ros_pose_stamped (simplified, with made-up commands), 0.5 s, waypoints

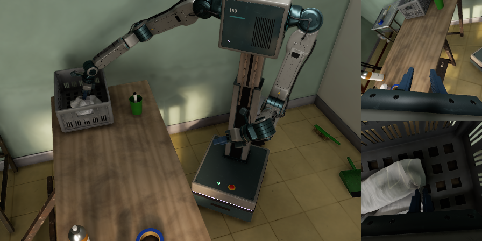R 314 -892 47, 15 -30 -94, -86 -51 2, 4. L 621 18 309, 0 -77 -64, -70 46 -55, 36. Camera 1558 217 1298, -68 -27 -68, -37 93 0
right_pose: {position: {x: 0.3140, y: -0.8920, z: 0.0470}, orientation: {x: 0.857, y: -0.487, z: 0.142, w: 0.095}}
right_gripper: {position: 0.0043}
left_pose: {position: {x: 0.6207, y: 0.0176, z: 0.3093}, orientation: {x: 0.345, y: -0.838, z: 0.391, w: 0.159}}
left_gripper: {position: 0.0359}

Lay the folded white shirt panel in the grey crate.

right_pose: {position: {x: 0.3049, y: -0.8987, z: 0.0268}, orientation: {x: 0.855, y: -0.490, z: 0.147, w: 0.090}}
right_gripper: {position: 0.0153}
left_pose: {position: {x: 0.6205, y: 0.0181, z: 0.3094}, orientation: {x: 0.346, y: -0.838, z: 0.391, w: 0.160}}
